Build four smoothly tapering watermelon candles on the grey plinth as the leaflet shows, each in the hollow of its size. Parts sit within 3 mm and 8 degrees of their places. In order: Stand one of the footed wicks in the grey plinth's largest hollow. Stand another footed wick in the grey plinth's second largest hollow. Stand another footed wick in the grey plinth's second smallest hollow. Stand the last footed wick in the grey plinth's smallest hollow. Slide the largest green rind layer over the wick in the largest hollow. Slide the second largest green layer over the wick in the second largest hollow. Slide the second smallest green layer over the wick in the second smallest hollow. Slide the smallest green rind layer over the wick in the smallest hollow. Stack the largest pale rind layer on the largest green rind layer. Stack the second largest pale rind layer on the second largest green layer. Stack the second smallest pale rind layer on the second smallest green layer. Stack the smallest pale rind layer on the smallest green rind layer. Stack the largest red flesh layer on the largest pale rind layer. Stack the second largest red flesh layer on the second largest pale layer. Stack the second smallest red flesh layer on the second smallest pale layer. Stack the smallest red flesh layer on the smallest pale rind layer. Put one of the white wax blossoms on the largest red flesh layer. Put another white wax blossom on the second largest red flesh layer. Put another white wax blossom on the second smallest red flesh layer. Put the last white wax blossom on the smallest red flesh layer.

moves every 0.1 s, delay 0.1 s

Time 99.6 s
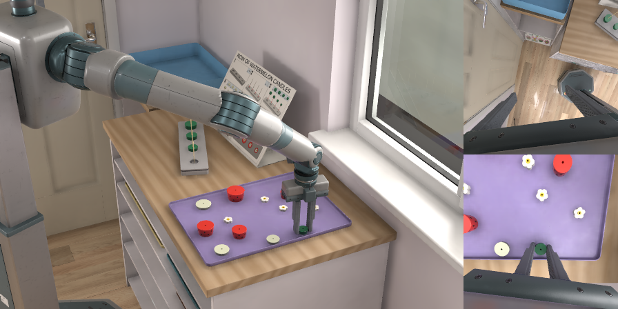C530 R551806664499600501596500527030e501685620 L315702855500600500573500432128e240651818

R499497499
R499490500
R497482502
R487475514500501499500
R475473526
R464476540500502500500
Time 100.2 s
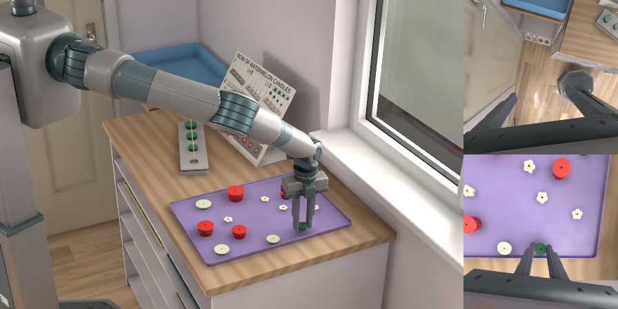C530 R550802665500600501596500527030e501683618 L315702855500600500573500432128e240651818

R458480546e504493506
R455483550500503501500e506495511
R454484550500503501500e508496515
R454485551500503501500e509499519
R453485550500503501500e510500522
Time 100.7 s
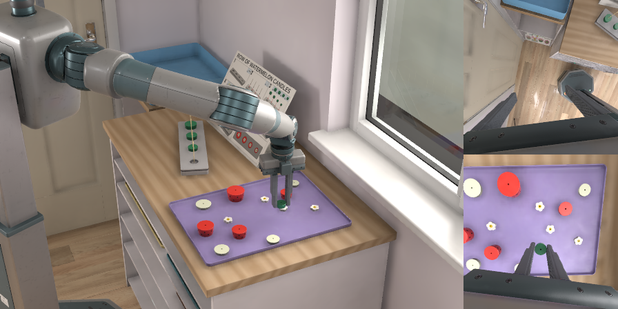C530 R532793686500600500597500524030e502680620 L315702855500600500573500432128e240651818

R454484550500503500500e511501526
R454485550500503500500e512501530
R454485550500504500500e513500535
R454485550
R454484551500503501500
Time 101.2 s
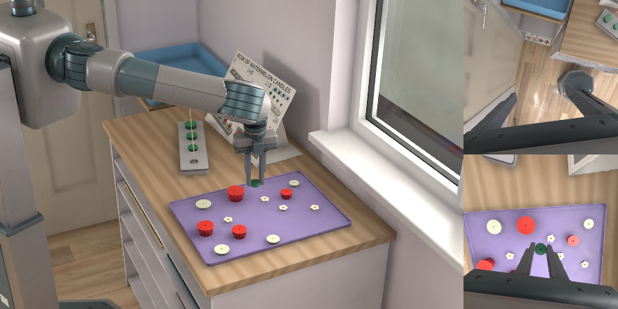C530 R513787706500600500598500519030e507680632 L315702855500600500573500432128e240651818

R454485550500503501500
R454485550501504501500
R454485550501504500500e509502553
R454485550500503500500e508501557
R454484550500503500500e506499561
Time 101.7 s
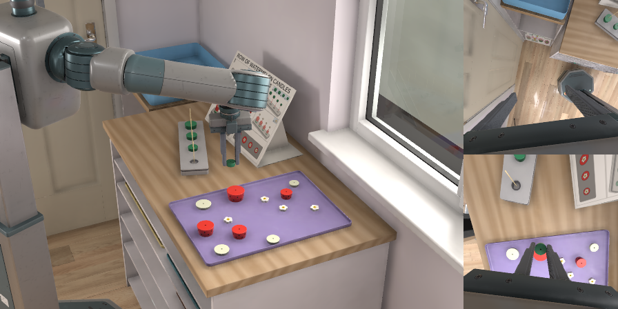C530 R494781727500600500599500514030e511681652 L315702855500600500573500432128e240651818

R454485550500503501500e503501562
R455484550e500500562
R456485548e497500562
R459487544501501500500e495500557
R466491536
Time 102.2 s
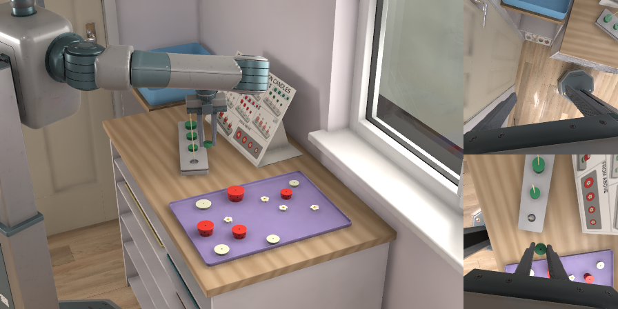C530 R476775746500600500599500511030e511681673 L315702855500600500573500432128e240651818

R474497527
R483502517
R490505509
R496505504
R498504501
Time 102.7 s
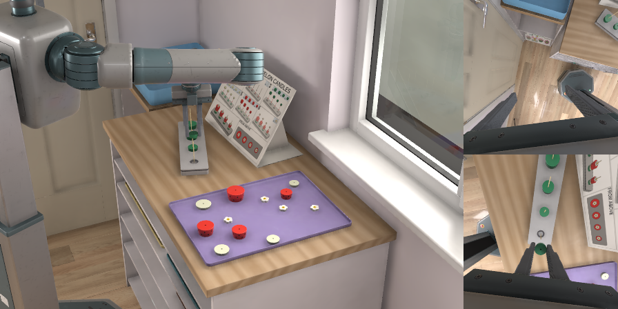C530 R466774758500600500599500510030e509682688 L315702855500600500573500432128e240651818

hold
R500501499
hold
hold
hold
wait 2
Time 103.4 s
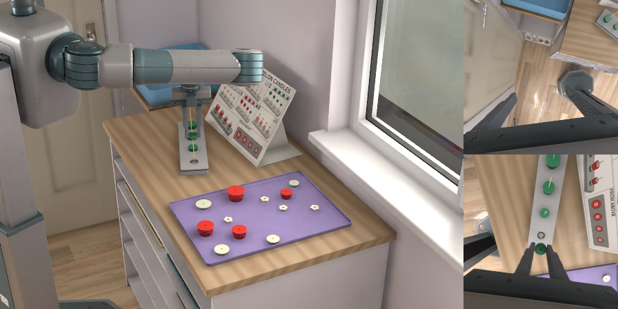C530 R465775758500600501599500510030e508683688 L315702855500600500573500432128e240651818

R500499498
R500500497
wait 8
R500502504
R499507508
R499512510
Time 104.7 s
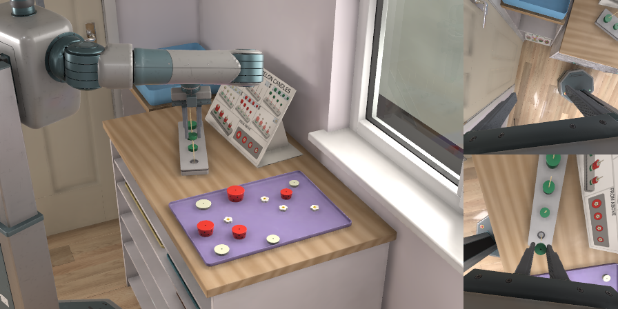C530 R465776759500600501599500510030e508684689 L315702855500600500573500432128e240651818

R499517507
R500521503
R500525500
R500529499
R500532498e495517506
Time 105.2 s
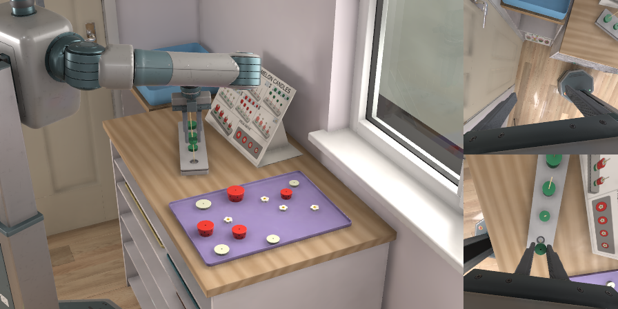C530 R465783761500600500599500510030e507688692 L315702855500600500573500432128e240651818

R500534499
R500533499
R500529499
R500524498
R500516499
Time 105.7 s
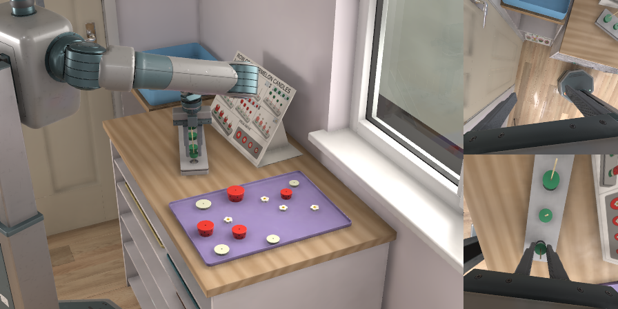C530 R465797761500600500599500510030e505696693 L315702855500600500573500432128e240651818

R500510498
R500504499
hold
R500500499
hold
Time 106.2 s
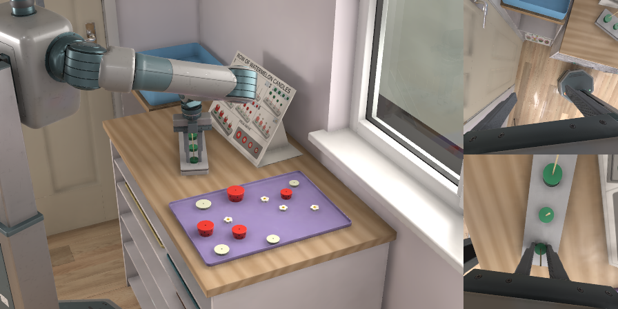C530 R465801761500600501599500510030e504699693 L315702855500600500573500432128e240651818

hold
R500500499500500500513
hold
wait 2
R500495498
R500486496
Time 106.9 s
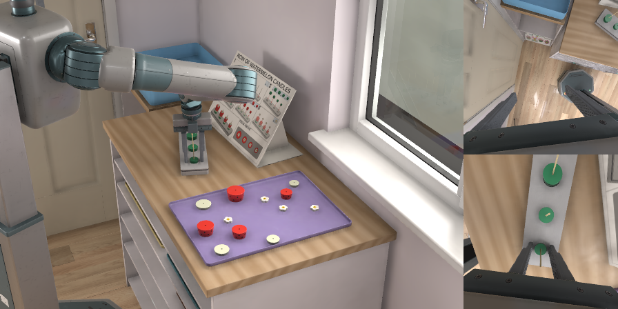C530 R465801761500600500599500510043e504699694 L315702855500600500573500432128e240651818

R502481485
R505481467
R508488448500500500514
R509494436e512489444
R510499431500500500521
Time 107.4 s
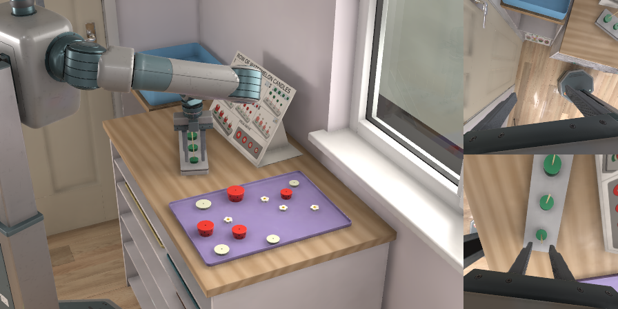C530 R467796748500600501599500510057e508695680 L315702855500600500573500432128e240651818

R510501429
R510502429
R509502428
R509502430e495490433
R509502432
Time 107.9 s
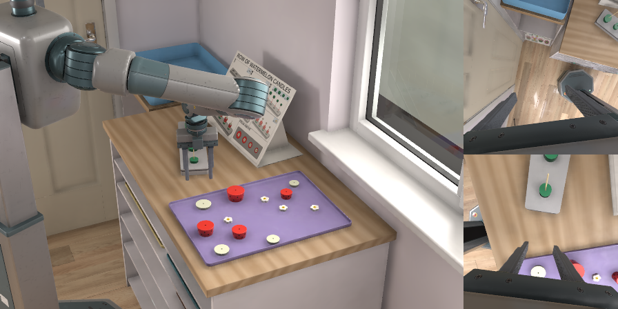C530 R472796722500600501599500510065e510692657 L315702855500600500573500432128e240651818

R509503441
R507505453
R504507467
R502509480
R501508489
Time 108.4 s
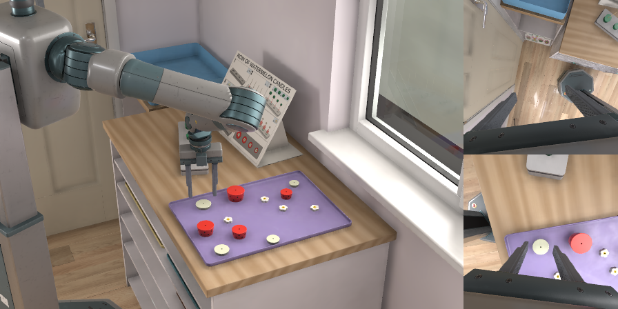C530 R475799701500600501599500510065e506689633 L315702855500600500573500432128e240651818

R501506495
R500504497
hold
hold
hold
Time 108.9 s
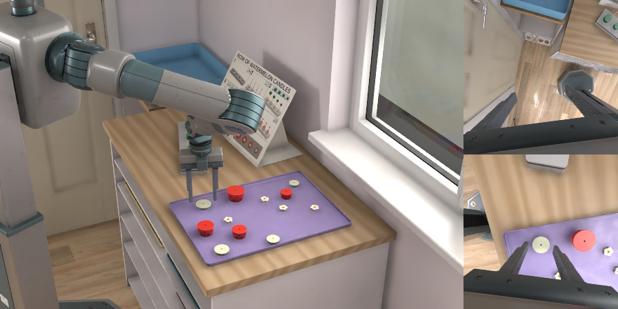C530 R475801699500600501599500510065e505690632 L315702855500600500573500432128e240651818

hold
hold
hold
R500500500
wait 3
R500505499
R500510500
R500514500
R500514500
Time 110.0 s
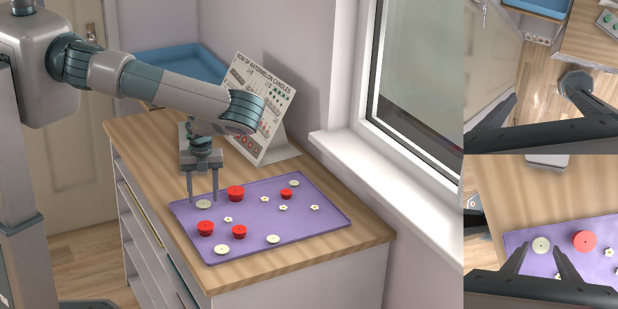C530 R475802700500600500599500510065e506691633 L315702855500600500573500432128e240651818

R500511500
R499508499
hold
hold
R500500499
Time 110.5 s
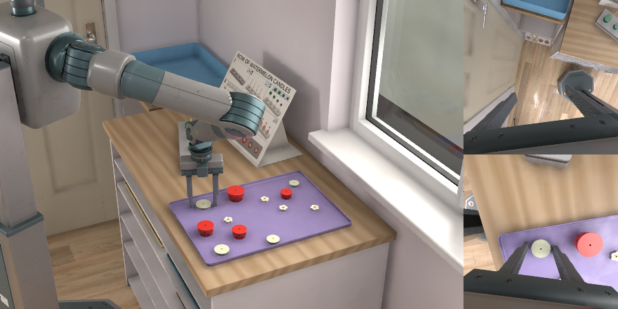C530 R475807700500600500599500510065e505693635 L315702855500600500573500432128e240651818

R500500499500500500478
hold
hold
hold
R500498499
R500490499e502492500
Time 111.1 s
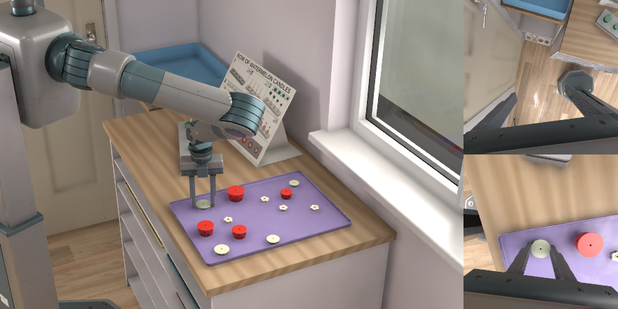C530 R475807700500600500599500510048e505693635 L315702855500600500573500432128e240651818

R500479501
R499464508
R497454517
R495453533
R494459547
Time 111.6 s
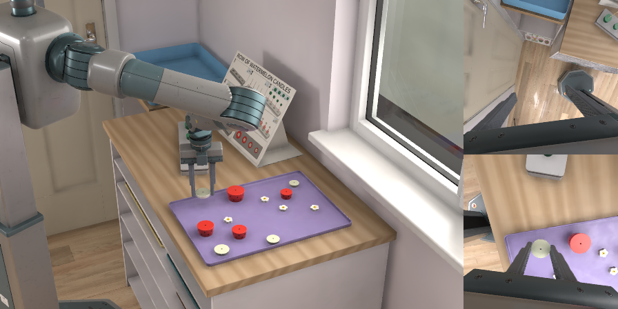C530 R475795703500600501600500510048e506688634 L315702855500600500573500432128e240651818

R492468560e514493560
R492476566e512495569
R491481568e509495572
R491483568e505496570
R491483568e501495569
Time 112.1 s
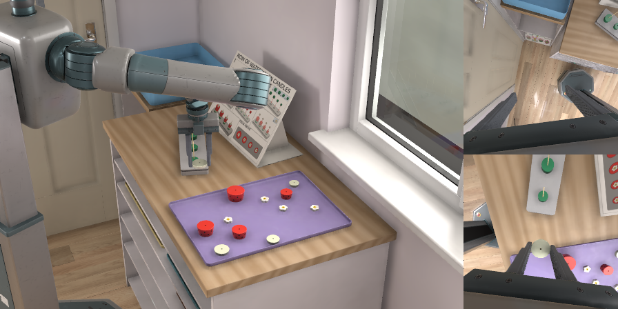C530 R472784729500600500599500510048e511685657 L315702855500600500573500432128e240651818

R491483568
R492483569
R492483569
R491483569
R491483568
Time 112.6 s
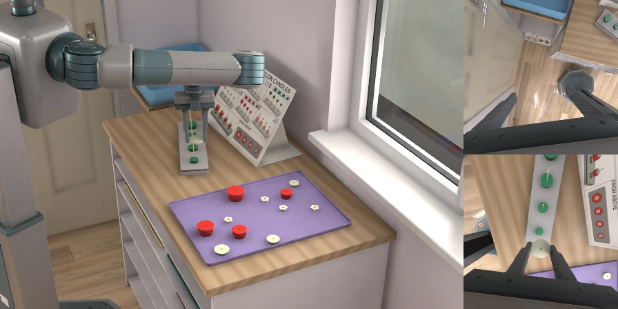C530 R468777757500600500599500510048e509683685 L315702855500600500573500432128e240651818

R492483568e482493560
R492483568e479493559
R492482568e476493558
R491483568e472495559
R492483568 Le502498501
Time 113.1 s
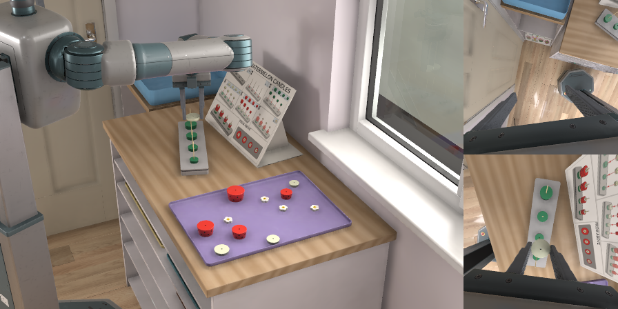C530 R463770789500600500600500510048e499681714 L315702855500600500573500432128e240651818

R492486568
R492494565
R492506559
R495517543
R497523528
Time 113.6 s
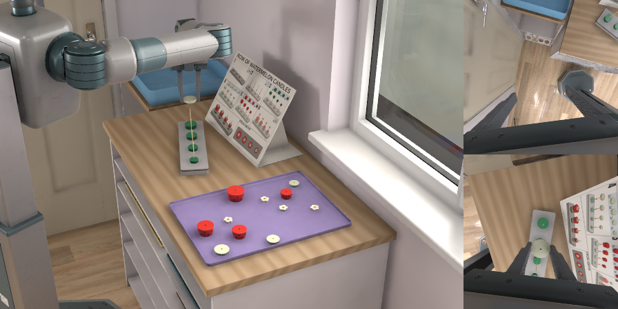C530 R460768814499600499599501510048e487681732 L315702855500600500573500432128e240650818

R499522512
R500518504
R501511500
R501507499
hold
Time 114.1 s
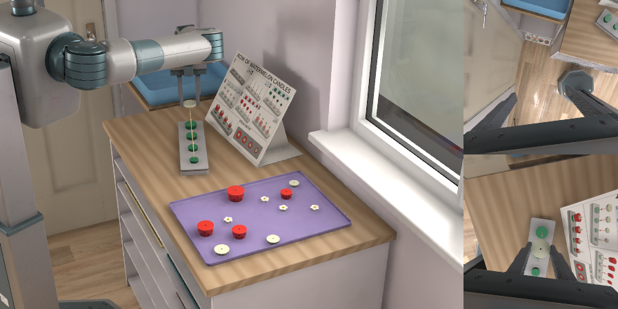C530 R460776819500600500599500510048e480686738 L315702855500600500573500432128e240650818

R500501498
hold
hold
R500499498
hold
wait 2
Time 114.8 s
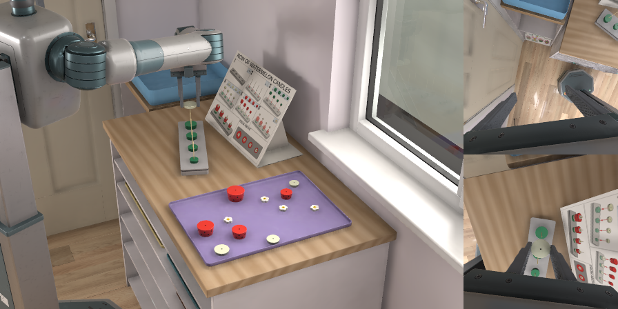C530 R460777819500600500599500510048e480687738 L315702855500600500573500432128e240650818

hold
R500498498
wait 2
R499501505
R498505512
R498510516
R498514515
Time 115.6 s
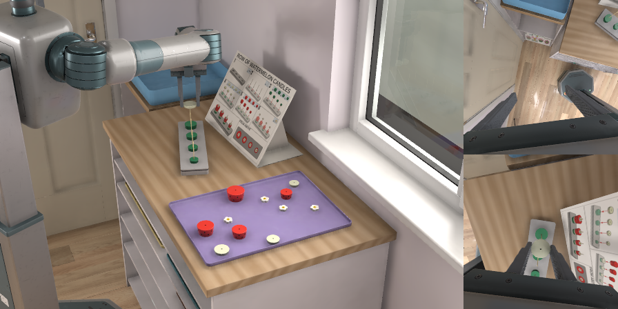C530 R459778822500600500599500510048e477688741 L315702855500600500573500432128e240650818

R499520509
R499524504
R501530500
R500533499
R500533498
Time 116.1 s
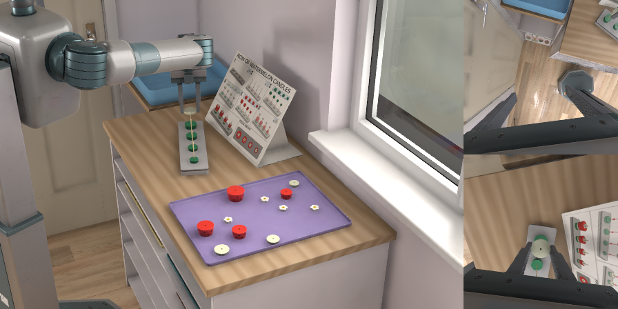C530 R459789825500600500599500510048e471695744 L315702855500600500573500432128e240650818

R500528499
R500520499
R500513499
hold
hold
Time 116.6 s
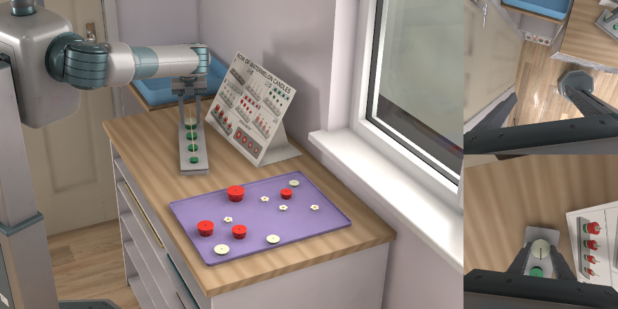C530 R459797825500600500599500510048e468700745 L315702855500600500573500432128e240650818

hold
hold
R500499498500500500514
hold
hold
hold
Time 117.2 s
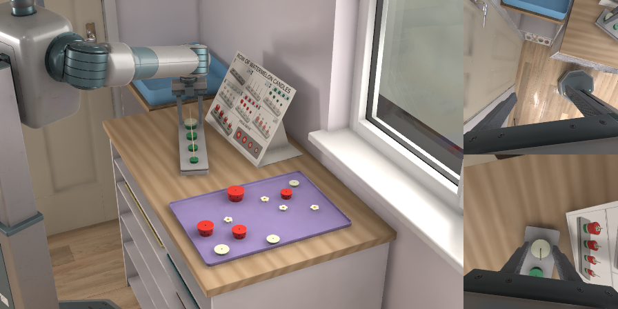C530 R459798825500600500599500510062e468701745 L315702855500600500573500432128e240650818

R499494498
R499485498
R500471496
R501456491
R503449479
R506450464
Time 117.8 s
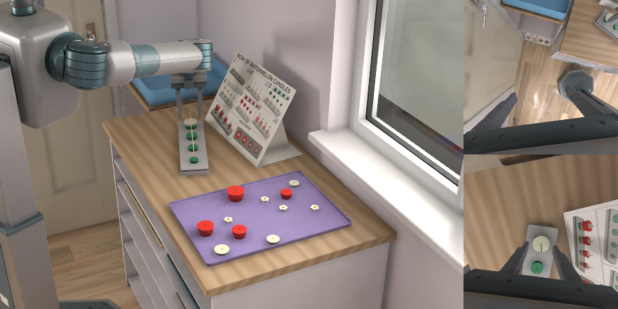C530 R459788824500600501599499510062e472696743 L315702855500600500573500432128e240650818

R508462449
R510477438
R510491431499500501497
R511499429
R510502428
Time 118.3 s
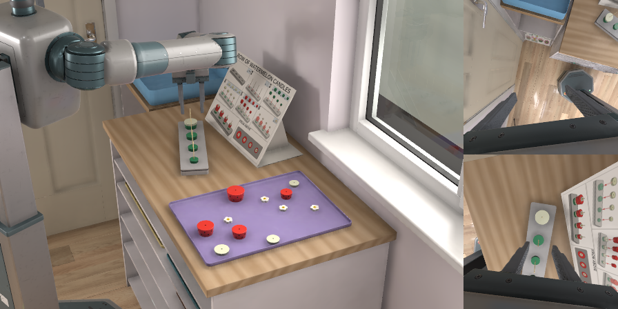C530 R463776800501600501599499510059e493685722 L315702855500600500573500432128e240650818

R510503427e531496443
R510504427e528495442
R511504427
R511504427
R511504428
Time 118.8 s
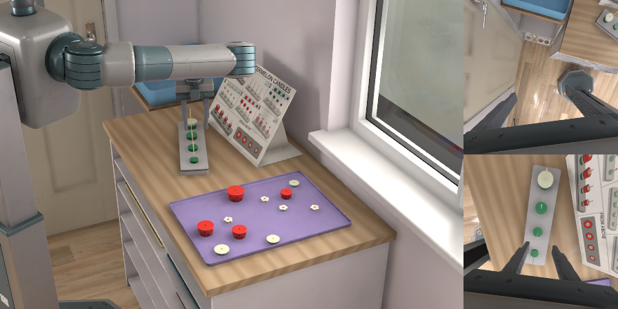C530 R468778774500600501599499510059e503684703 L315702855500600500573500432128e240650818

R510504428
R510504428
R510503428e509497434
R510503428e506495432
R510503428e502495431
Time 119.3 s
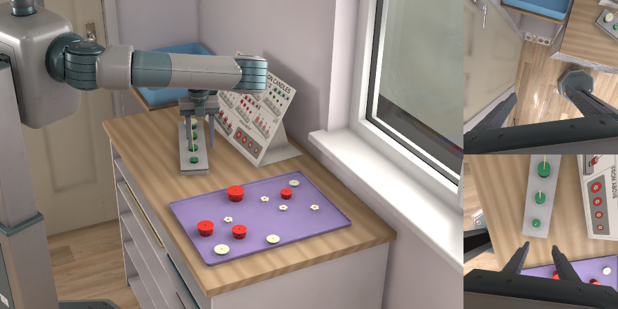C530 R473779744500600501599500510059e510684676 L315702855500600500573500432128e240650818

R511504429e498496430
R510504429e494496428
R510504429e489496428
R510503429e485494424
R510503429e480493425
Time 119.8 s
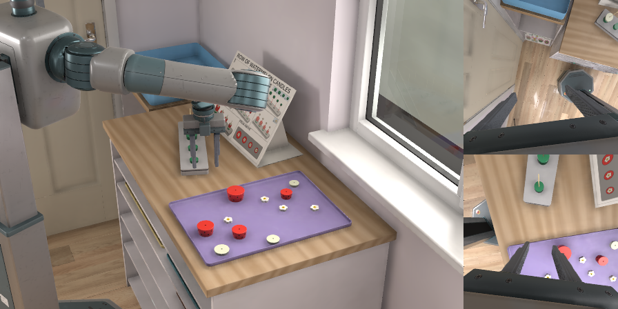C530 R478781715500600501599500510059e510682646 L315702855500600500573500432128e240651818

R510503429e475492426
R510503429
R511504429
R510504429
R510504429
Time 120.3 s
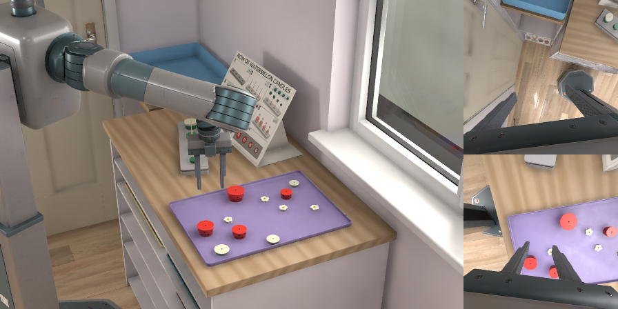C530 R483782687500600501599500510059e499679614 L315702855500600500573500432128e240651818

R510503429
R510504429
R510505429
R510511434
R509521439e464493469 Le501500501
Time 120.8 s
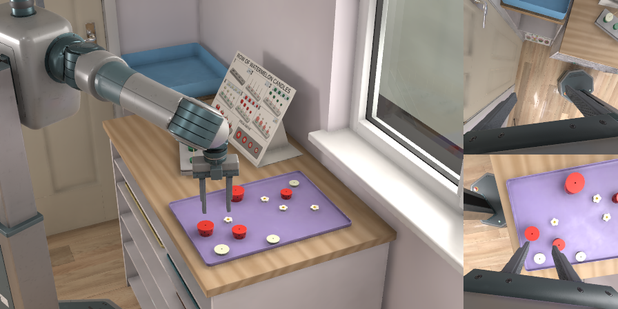C530 R488785655500600500599500510059e476673583 L315702855500600500573500432128e240651818

R507528452
R505530468
R503526482
R501520492
R500514496
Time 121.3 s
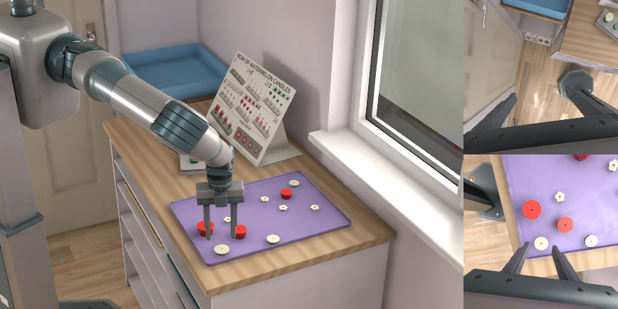C530 R491795642500600500599500510059e472672580 L315702855500600500573500432128e240651818

R499509499e509498505
R499505499e506497504
Re505497503
hold
hold
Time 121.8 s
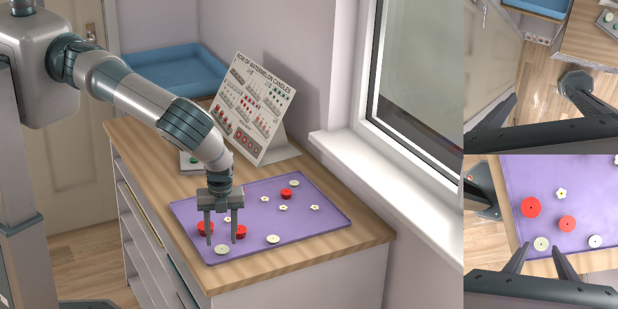C530 R491799641500600500599500510059e474672582 L315702855500600500573500432128e240651818

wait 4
R499500500
hold
hold
hold
R499506500
R500513500
